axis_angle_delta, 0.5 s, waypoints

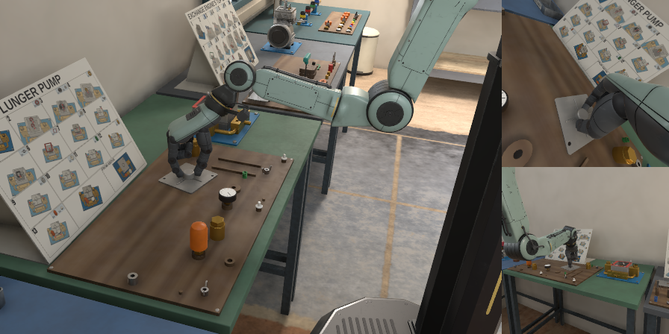R 628 -21 832, 0 0 -100, 97 23 0, 11, tips 19 34 148, 21 76 150, 8 53 82, -13 48 73. Base. Camera 496 1088 1458, -2 -88 -48, -100 -1 6

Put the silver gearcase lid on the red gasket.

position: 0.0 0.0 1.8; gripper: 0.0; thumb: 0.2 1.9 -0.5; index: 0.3 -1.9 -0.6; middle: 0.0 0.1 -0.6; ring: 0.0 0.2 -0.5
base: 0.0 0.0 0.0
